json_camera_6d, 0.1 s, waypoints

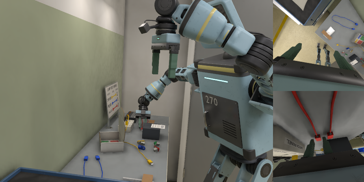R 42 257 1647, -7 84 -54, 100 6 -3, 28. L 87 -61 748, -5 99 16, -34 -17 93, 110. Base. Camera 542, 5 -99 -16
{"right": {"position": [0.042, 0.257, 1.647], "rotation": [-0.007, 0.538, 0.843, 0.998, 0.062, -0.031], "gripper": 0.028}, "left": {"position": [0.087, -0.061, 0.748], "rotation": [-0.939, 0.008, -0.343, -0.339, -0.169, 0.925], "gripper": 0.110}, "base": [0.000, 0.000, 0.000]}

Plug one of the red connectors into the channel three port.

{"right": {"position": [0.042, 0.264, 1.648], "rotation": [-0.008, 0.536, 0.844, 0.997, 0.064, -0.031], "gripper": 0.028}, "left": {"position": [0.087, -0.062, 0.747], "rotation": [-0.939, 0.007, -0.343, -0.339, -0.169, 0.925], "gripper": 0.110}, "base": [0.000, 0.000, 0.000]}
